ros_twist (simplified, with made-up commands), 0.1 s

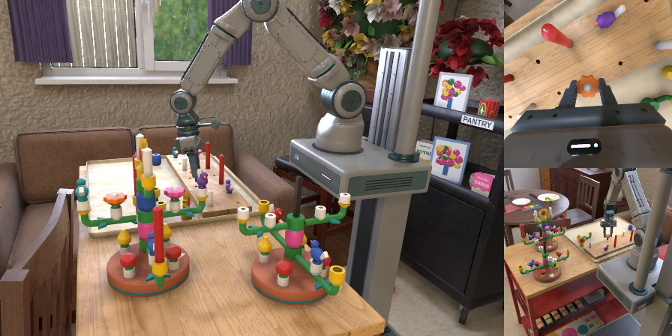R 502 -103 76, -16 6 -99, 33 95 0, 38. Base. Camera 741 1062 493, -33 -89 -32, -94 33 4

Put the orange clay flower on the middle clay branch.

twist: {linear: {x: -0.006, y: 0.141, z: 0.171}, angular: {x: 0.00, y: 0.00, z: 0.00}}
gripper: {position: 0.028}
cmd_vel: {linear: {x: 0.000, y: 0.000}, angular: {z: 0.00}}
